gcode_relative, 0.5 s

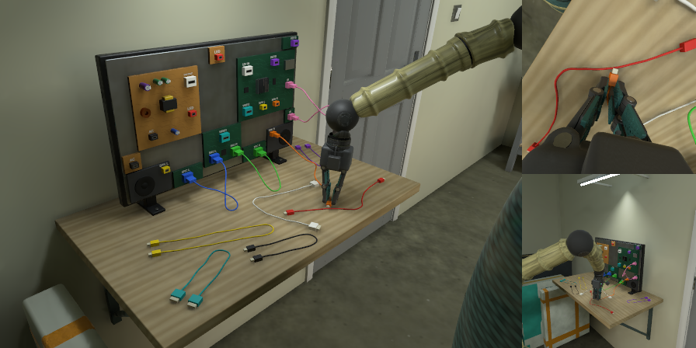R 689 -186 22, -4 9 -99, 84 55 2, 12. Camera 14 575 589, 71 -54 -45, -60 -80 1

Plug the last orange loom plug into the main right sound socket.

G91 G1 X8.5 Y-2.8 Z35.7 A-0.5 B-0.2 C-4.7 S0.0
